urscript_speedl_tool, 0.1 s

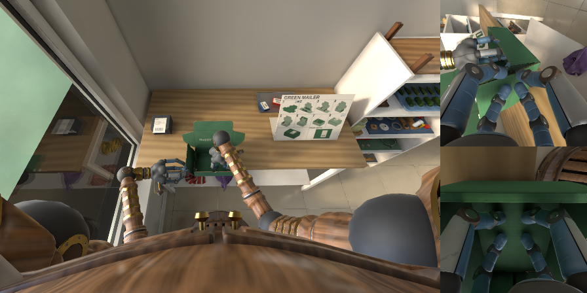R 6 964 404, -1 100 1, -69 0 -72, 44, tips 0 -32 179, 32 0 179, 1 32 179, -32 0 179. L -193 896 328, 88 42 24, -7 60 -80, 20, tips 0 20 179, 28 0 179, -1 -20 179, -15 0 179. Base. Head -1 62. Camera 1835, 0 88 47, 100 0 0

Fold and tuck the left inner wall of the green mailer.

speedl(in_tool([0.000, 0.000, 0.000, 0.00, 0.00, 0.00]), a=5) # right
rq_move(191) # right
set_thumb([0.000, 0.000, 0.000]) # right
set_index([0.000, 0.000, 0.000]) # right
set_middle([0.000, 0.000, 0.000]) # right
set_ring([0.000, 0.000, 0.000]) # right
speedl(in_tool([0.023, -0.041, 0.065, -0.28, 0.09, 0.29]), a=5) # left
rq_move(228) # left
set_thumb([0.000, 0.000, 0.000]) # left
set_index([0.000, 0.000, 0.000]) # left
set_middle([0.000, 0.000, 0.000]) # left
set_ring([0.000, 0.000, 0.000]) # left
set_base([0.000, 0.000, 0.00])
set_head([0.00, 0.00])
